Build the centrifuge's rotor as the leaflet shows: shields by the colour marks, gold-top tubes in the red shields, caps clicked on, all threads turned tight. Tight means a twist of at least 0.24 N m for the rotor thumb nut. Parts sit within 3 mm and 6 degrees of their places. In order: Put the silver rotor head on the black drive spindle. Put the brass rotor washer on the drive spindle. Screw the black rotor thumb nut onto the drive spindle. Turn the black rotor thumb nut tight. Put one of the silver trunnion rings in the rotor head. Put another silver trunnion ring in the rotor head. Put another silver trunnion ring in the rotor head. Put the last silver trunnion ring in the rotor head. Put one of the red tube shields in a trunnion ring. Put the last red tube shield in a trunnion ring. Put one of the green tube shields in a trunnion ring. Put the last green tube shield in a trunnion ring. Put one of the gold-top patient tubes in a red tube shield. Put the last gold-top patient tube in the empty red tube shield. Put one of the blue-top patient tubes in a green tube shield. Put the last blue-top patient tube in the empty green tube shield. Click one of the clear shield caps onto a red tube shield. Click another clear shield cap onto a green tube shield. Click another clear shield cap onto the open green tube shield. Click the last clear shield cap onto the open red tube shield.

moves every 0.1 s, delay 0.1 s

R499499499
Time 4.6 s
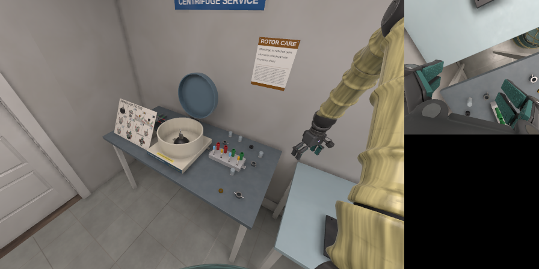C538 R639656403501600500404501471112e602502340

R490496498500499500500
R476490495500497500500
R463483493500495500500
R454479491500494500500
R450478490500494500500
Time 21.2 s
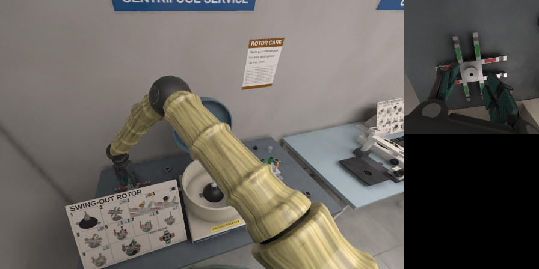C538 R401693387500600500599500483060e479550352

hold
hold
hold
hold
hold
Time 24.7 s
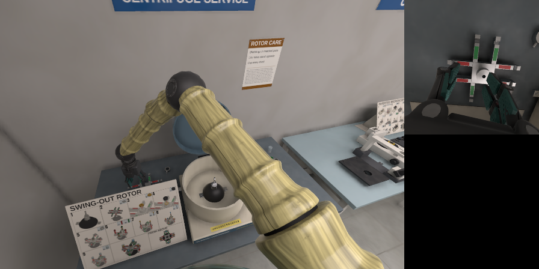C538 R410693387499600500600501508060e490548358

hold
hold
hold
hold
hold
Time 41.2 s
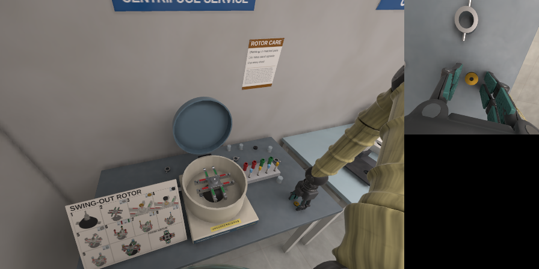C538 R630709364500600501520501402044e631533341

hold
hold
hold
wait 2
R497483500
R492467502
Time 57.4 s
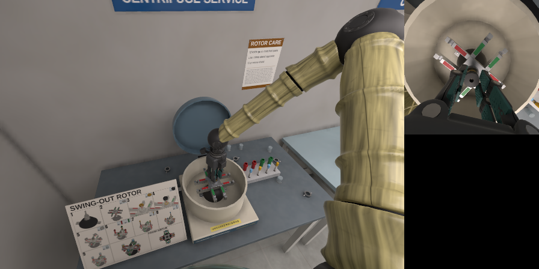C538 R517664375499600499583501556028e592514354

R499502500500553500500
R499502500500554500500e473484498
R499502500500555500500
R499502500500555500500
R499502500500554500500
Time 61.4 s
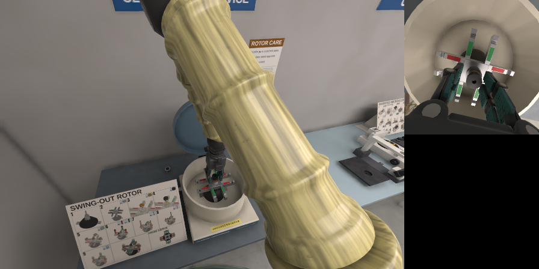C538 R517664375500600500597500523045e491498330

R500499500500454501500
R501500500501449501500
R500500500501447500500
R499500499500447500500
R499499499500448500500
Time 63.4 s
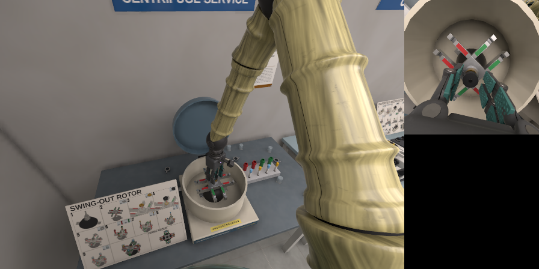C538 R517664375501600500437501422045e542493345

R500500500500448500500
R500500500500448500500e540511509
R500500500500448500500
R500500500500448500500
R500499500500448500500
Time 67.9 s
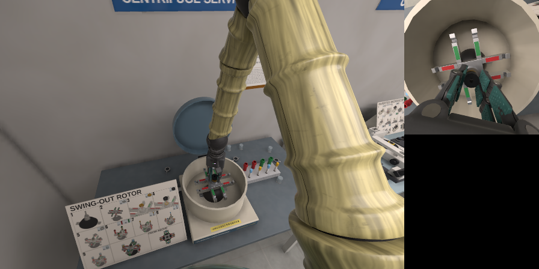C538 R517664376501600500405501532028e527492342

R497500498499554501500
R497500498499553501500
R497500498499553501500
R497500498499553500500
R497500498499553500500e481503494
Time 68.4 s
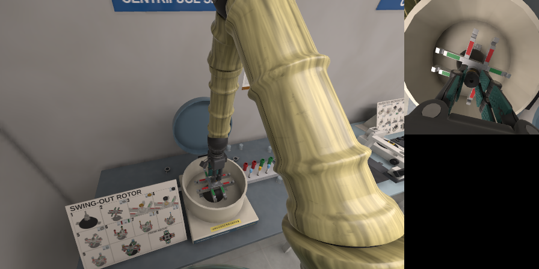C538 R517664376500600500468500595028e517492339

R497500498499554501500
R497501498499554501500
R497501498499554501500
R497501498499554501500
R497501498499554501500
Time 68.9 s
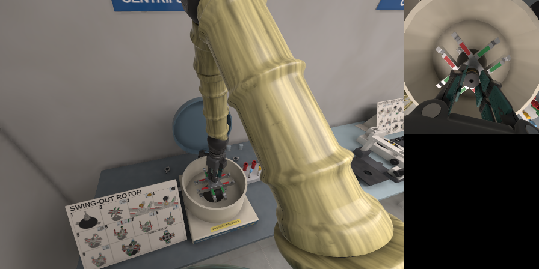C538 R517664376500600501571500570028e504494335

R496501498499548501500
R496501498499529501500
hold
hold
R497501498499499501517
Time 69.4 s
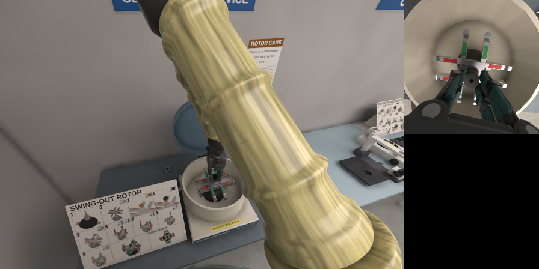C538 R518664376500600501599500511028e490498330

hold
hold
hold
hold
R500499499500487500500
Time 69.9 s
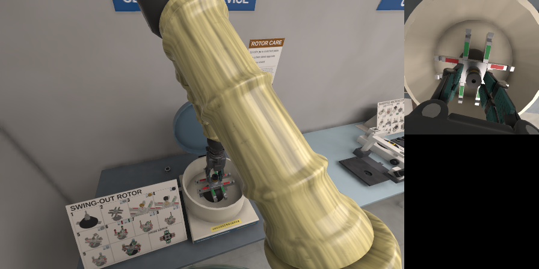C538 R517664375500600500599500512046e491498330

R500499499500466500500
R500500500500452501500
R500500500500448501500
R500500500501448500500
R499499499501448500500
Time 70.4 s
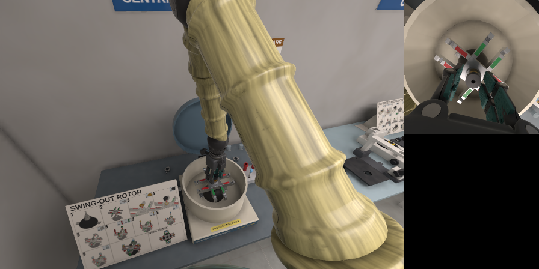C538 R517664375499600500573501568046e503494334

R499499499500449500500
R500499500500449500500
R501500501500449500500
R500500500500449500500
R500500500500450500500
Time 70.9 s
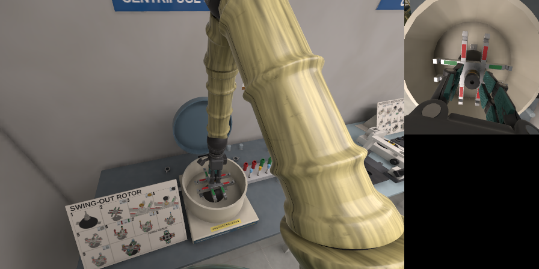C538 R517664375500600499483501598046e516492338

R500499499500449501500
R500499500500449501500
R501500500501449500500
R500500500501448500500
R499499499500449500500
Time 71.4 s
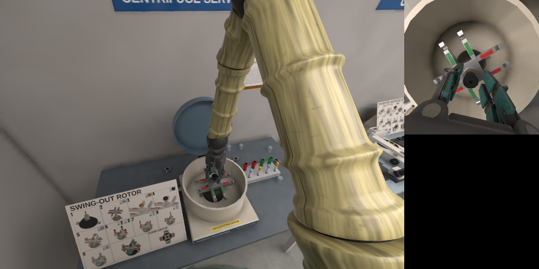C538 R517664375500600500409500541046e527492341

R500499500500449500500e523501506
R501500500500448500500
R501500500501449500500
R499500500501449500500
R499499500500449500500
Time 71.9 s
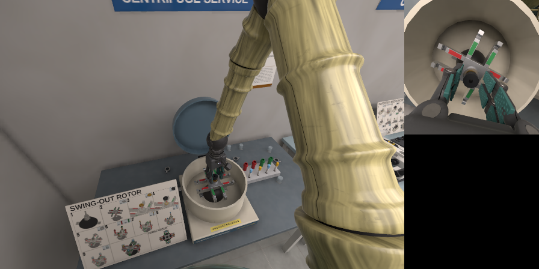C538 R517664375501600500415501447046e538492344

R500499500500449500500e533506508
R501500501500449500500
R501500500500448500500
R500500500500448500500
R499500500501449500500
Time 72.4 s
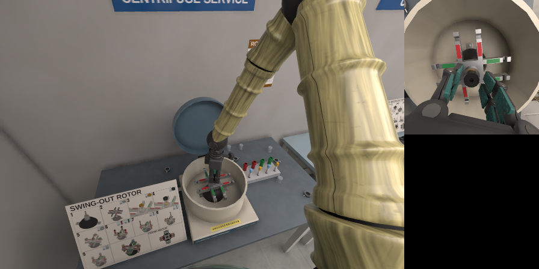C538 R517664375501600500487500401046e556496348

R499500500501449500500e540516507
R500500500500448500500
R501500500500448500500
R500500500500449500500
R499499499500449500500
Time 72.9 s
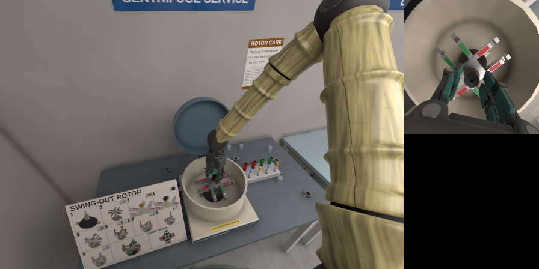C538 R517664375500600501581501442046e576504352

R499499500500449500500e529517504
R500500500500462500500
R501501500500483500500
hold
hold
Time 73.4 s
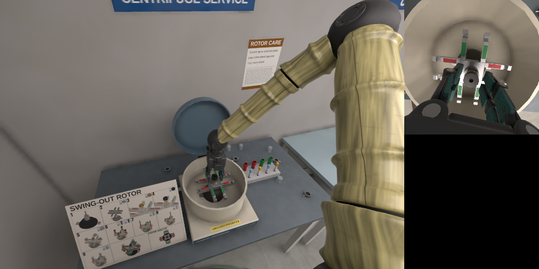C538 R517665375500600500599500511046e587511354

R499499499500500500471
hold
hold
hold
R499499500
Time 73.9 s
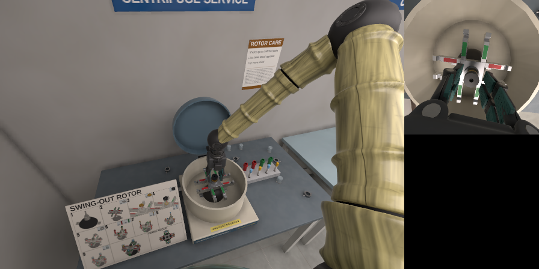C538 R517665375500600500599500512046e587511354

hold
hold
hold
hold
R499500500500514501500
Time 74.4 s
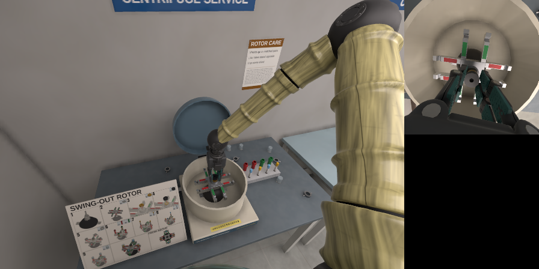C538 R517664375500600500599500512029e587511354

R499500500500536501500e486490498
R499500500500548500500
R499500500500552500500
R499500500500552500500e471483495
R499500500500552500500
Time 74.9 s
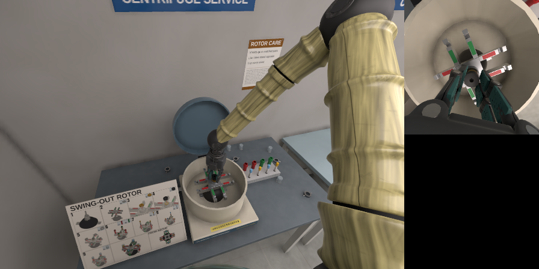C538 R517664375500600500586500450028e578505353

R499500499500553500500
R499500499500553500500
R499500499500552500500
R499501499500552500500e462489493
R498501499499553499500
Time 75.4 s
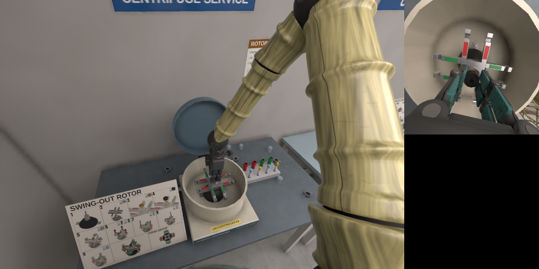C538 R517664375500600501505501400028e558496349

R498501499499553499500
R498501499499552500500
R498501499499553500500
R498501498499552500500
R498501498499552500500
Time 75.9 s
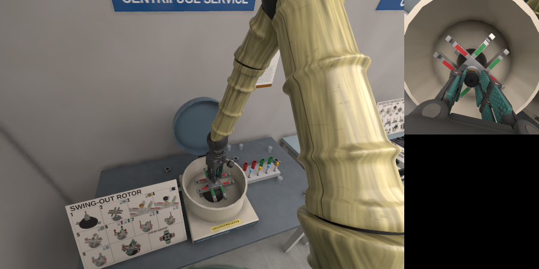C538 R517664376501600500419501442028e540492345

R498501498499553500500
R498501498499553500500
R498501498499552500500
R498501498499552500500
R498501498499552500500
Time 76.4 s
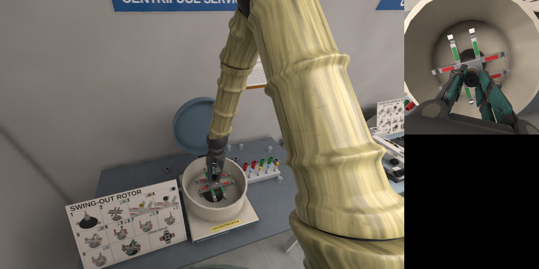C538 R517664376501600500407501537028e528491342

R497501498499553501500e486501497
R497501498499553501500
R497501498499553501500
R497501498499552500500
R497501498499552500500
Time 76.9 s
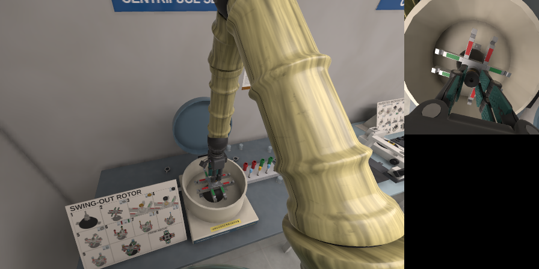C538 R517664376500600500480500598028e517492339

R497501498499553501500e480504494
R497501498499552501500
R497501498499552501500e474506493
R497501498499553501500
R496501498498553501500e468510490
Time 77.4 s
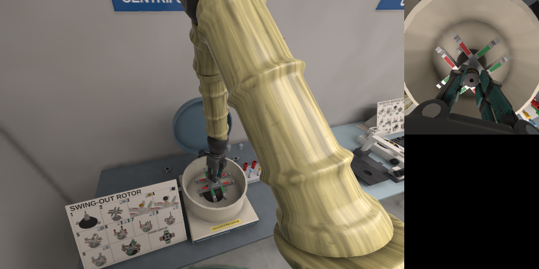C538 R517664376500600501571499570028e503494334

R496501498498552501500
R496501498499539501500
R497501498499517501500
hold
hold
